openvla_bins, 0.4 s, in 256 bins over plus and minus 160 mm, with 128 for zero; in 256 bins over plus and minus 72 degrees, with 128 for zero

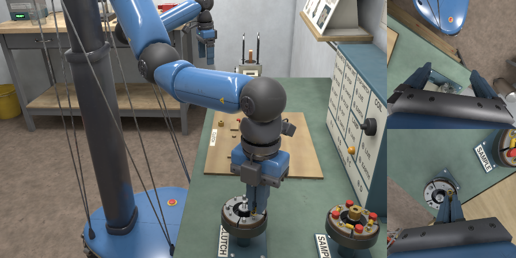R 125 147 671, 5 87 48, 82 24 -52, 7. L 54 -299 1444, 5 87 49, -30 -45 84, 94. Base. Camera 593, -5 -87 -48

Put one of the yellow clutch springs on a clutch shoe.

129 138 133 128 128 128 21 128 128 128 128 128 128 255 128 128 128
